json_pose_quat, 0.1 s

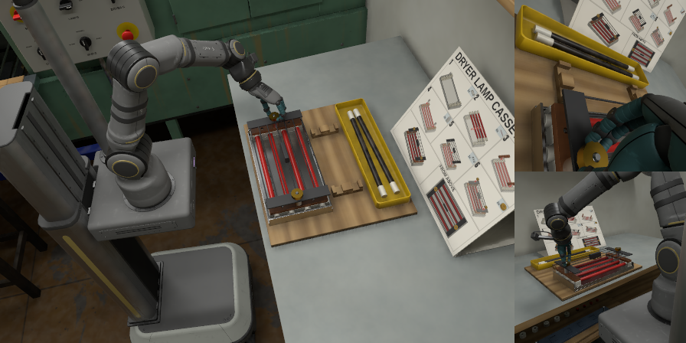R 437 158 98, 1 1 -100, 77 -64 0, 20, tips 11 24 104, 21 55 105, 6 58 105. Base. Camera 438 -778 1009, -6 63 -78, 99 -8 -13
{"arm": {"position": [0.437, 0.158, 0.098], "rotation": [0.003, -0.906, -0.424, -0.005], "gripper": 0.020, "thumb": [0.011, 0.024, 0.104], "index": [0.021, 0.055, 0.105], "middle": [0.006, 0.058, 0.105]}, "base": [0.000, 0.000, 0.000]}

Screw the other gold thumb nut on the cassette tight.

{"arm": {"position": [0.437, 0.157, 0.099], "rotation": [0.002, -0.901, -0.433, -0.003], "gripper": 0.005, "thumb": [0.019, 0.047, 0.096], "index": [0.018, 0.043, 0.101], "middle": [0.005, 0.045, 0.100]}}
